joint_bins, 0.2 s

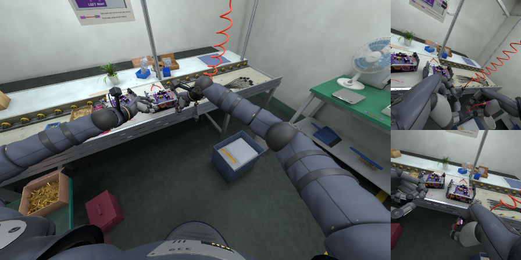R joints 72 3 -69 65 65 -58 41, 621 148 312, -21 37 -90, 91 42 -4, 0, tips 14 39 124, 17 55 125, 7 45 63, -10 43 56, -22 42 51. L joints 45 71 -55 118 28 -28 124, 585 228 371, 43 -79 -44, -88 -48 0, 8, tips 18 -30 107, 18 -63 108, 6 -44 74, -9 -40 66, -21 -39 60. Torso joints 760. Base. Head 6 49. Camera 128 8 744, 66 7 -75, 10 -100 0

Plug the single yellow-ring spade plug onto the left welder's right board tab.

128 128 128 128 128 128 128 0 128 128 128 128 128 128 128 128 128 128 128 128 128 128 128 128 128 128 128 128 128 128 24 128 128 128 128 128 128 128 128 128 128 128 128 128 128 128 128 131 128 129 128 128
